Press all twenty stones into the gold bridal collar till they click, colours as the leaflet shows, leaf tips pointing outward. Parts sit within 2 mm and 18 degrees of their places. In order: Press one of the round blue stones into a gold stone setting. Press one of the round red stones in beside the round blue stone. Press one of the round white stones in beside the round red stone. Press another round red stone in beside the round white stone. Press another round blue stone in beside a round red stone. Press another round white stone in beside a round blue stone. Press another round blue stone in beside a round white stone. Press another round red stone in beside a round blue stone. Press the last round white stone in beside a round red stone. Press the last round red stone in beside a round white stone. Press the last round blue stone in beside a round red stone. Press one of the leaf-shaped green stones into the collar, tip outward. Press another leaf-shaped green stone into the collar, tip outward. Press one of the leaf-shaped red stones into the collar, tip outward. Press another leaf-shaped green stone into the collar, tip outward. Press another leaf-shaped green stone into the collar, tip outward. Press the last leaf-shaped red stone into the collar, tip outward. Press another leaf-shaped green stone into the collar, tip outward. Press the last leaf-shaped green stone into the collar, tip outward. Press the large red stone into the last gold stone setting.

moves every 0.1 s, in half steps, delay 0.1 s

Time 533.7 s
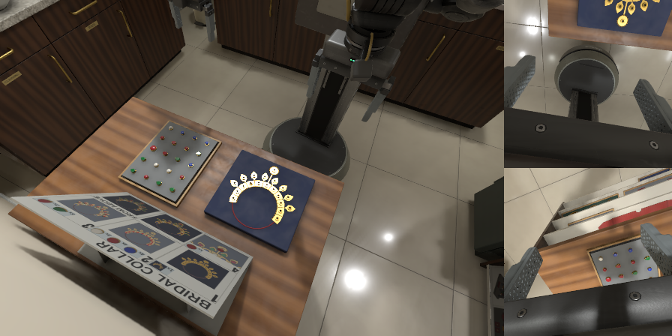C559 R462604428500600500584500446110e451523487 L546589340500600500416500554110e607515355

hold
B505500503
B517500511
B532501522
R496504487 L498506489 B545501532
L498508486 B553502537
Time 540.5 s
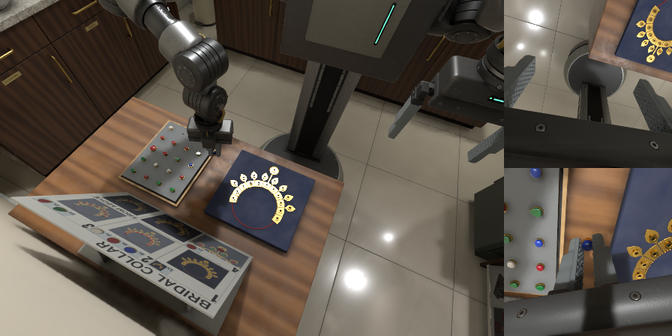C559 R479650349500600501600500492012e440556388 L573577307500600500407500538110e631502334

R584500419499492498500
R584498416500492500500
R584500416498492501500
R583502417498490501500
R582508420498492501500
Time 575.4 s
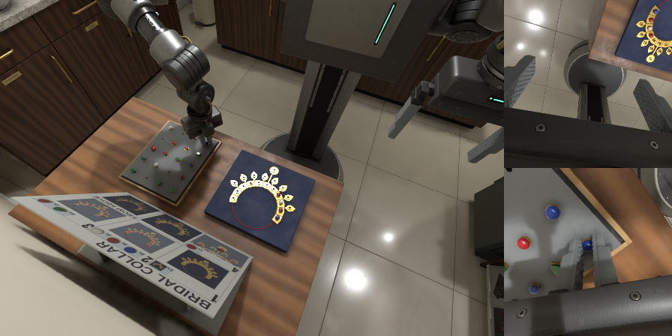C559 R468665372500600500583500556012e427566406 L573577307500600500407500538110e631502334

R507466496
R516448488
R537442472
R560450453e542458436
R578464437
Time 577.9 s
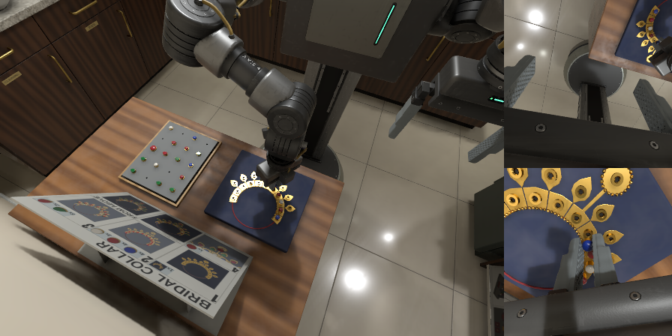C559 R521658329500600500583500556012e475563361 L573577307500600500407500538110e631502334

R500520500
R500518500
R500518500
R500518500
R500520500
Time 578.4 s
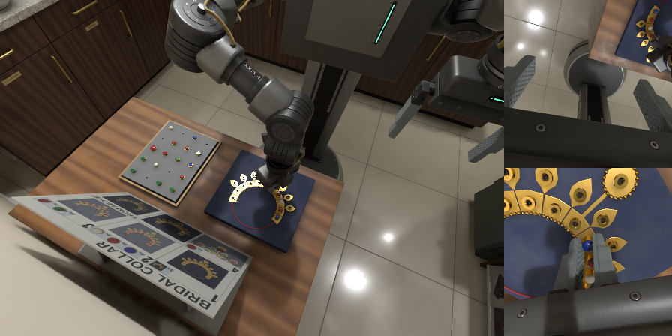C559 R521662329500600500583500555012e476566360 L574577307500600500407500538110e631502334

R500516500
R500508500
R500498500
hold
R500496500
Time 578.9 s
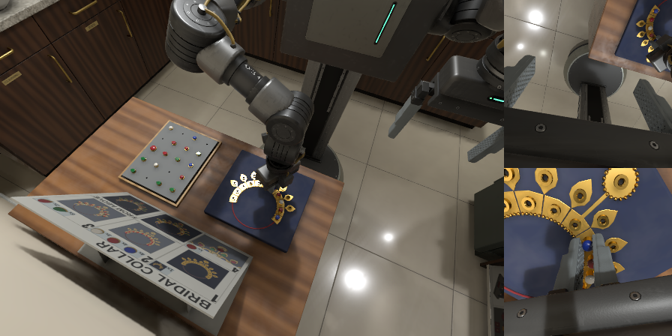C559 R521662329500600500583500556012e476566360 L573577307500600500407500538110e631502334

hold
hold
hold
R500496500500500500510
R500496500500500500508
hold
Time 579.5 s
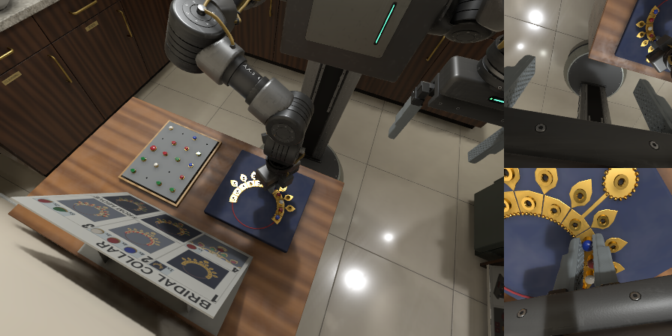C559 R521662329500600500583500556017e476566360 L573577306500600500407500538110e631502334

hold
R500496500
R500486500
R493472507
R476458518500498500500
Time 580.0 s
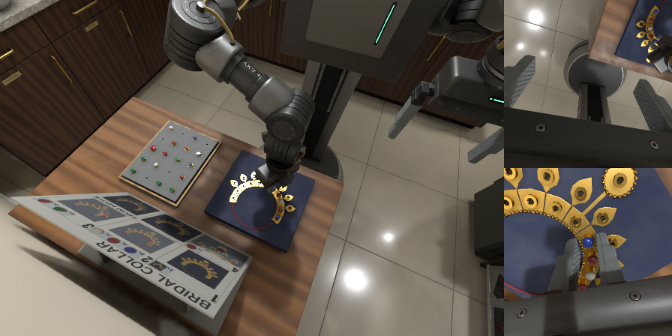C559 R521660329500600500583500556020e476565360 L573577306500600500407500538110e631502334

R452458533500496500506
R428466547500494500500e430466542
R414480559500494500507e415476553
R407488563500492500500e415480560
R406494564502492499500
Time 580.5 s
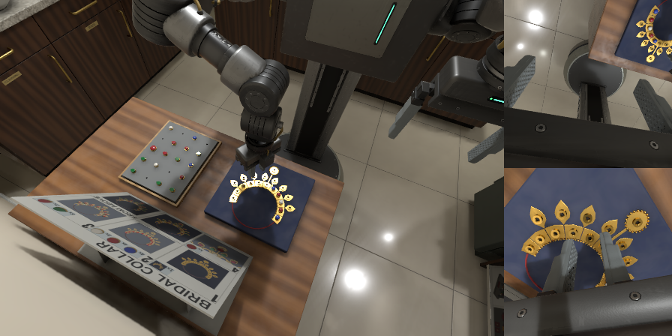C559 R506652340500600499581500559027e462558369 L573577307500600500407500538110e631502334

R407496563503492501500
R407498563501492502500
R407500563500490500500
R408500565500490500500
R407500566500492500500e436498590
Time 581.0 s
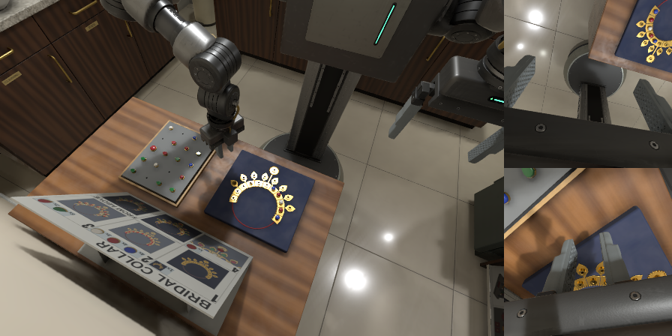C559 R482651355500600500576500565027e441556387 L573577307500600500407500538110e631502334

R406500564501492502500e439494595
R406500561500492500500e447502597
R407502563502490499500e451506602
R406502564500492500500
R407504563501492502500
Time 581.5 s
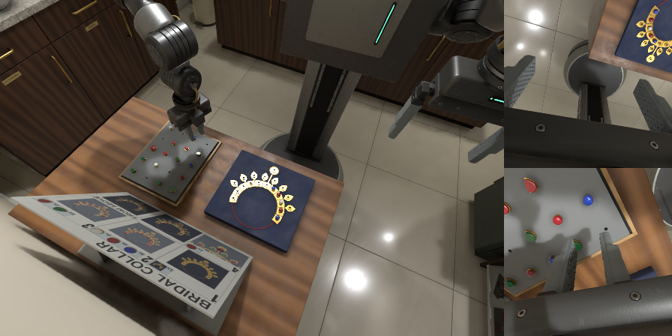C559 R459652371501600500571500571027e426557412 L573577307500600500407500538110e631502334

R410508564501492502500
R414514559
R426520551500496500500
R445522537500496500500
R466522521
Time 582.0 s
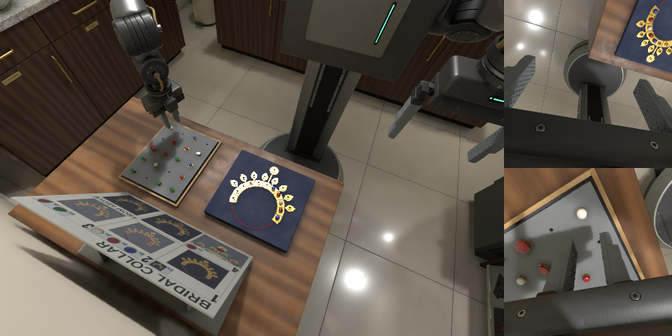C559 R438655385501600500567500574027e419561436 L573577307500600500407500538110e631502334

R485518510501498502500
hold
hold
hold
hold
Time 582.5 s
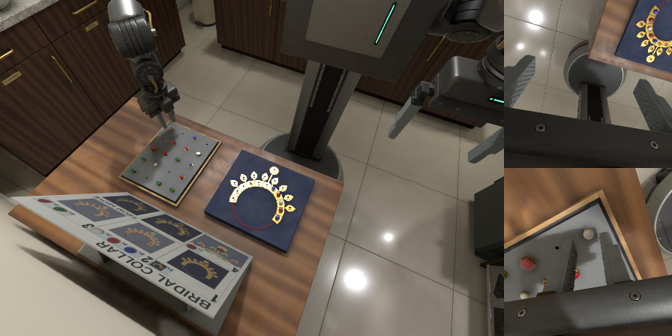C559 R435658387500600500566500575027e418563439 L573577307500600500407500538110e631502334

R500512500
R501526502
R501532502
R500526500
R500518500
R501510502
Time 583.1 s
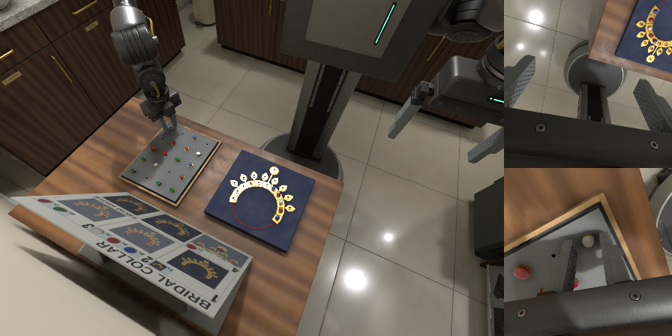C559 R435663387500600500566500575027e418566438 L573577307500600500407500538110e631502334

R500504500
hold
R500500500
R500500500500500500473
hold
hold
